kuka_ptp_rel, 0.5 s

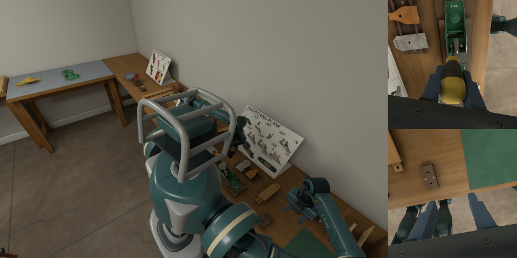R joints 87 67 -80 123 -86 96 -124, 369 -266 1068, -1 1 -100, 1 -100 -1, 50. L joints 98 39 -94 114 -85 91 -32, 399 135 1065, 0 5 -100, -96 29 1, 29. Torso joints 469. Base. Camera -167 -328 1826, 43 63 -65, 83 -56 0

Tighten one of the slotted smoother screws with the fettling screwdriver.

R: PTP_REL {A1 -0.04, A2 0.05, A3 -0.02, A4 -0.04, A5 -0.04, A6 -0.04, A7 -0.10}
L: PTP_REL {A1 0.06, A2 -1.07, A3 -0.18, A4 -0.75, A5 0.25, A6 0.50, A7 10.13}
L: GRIP(1.3)
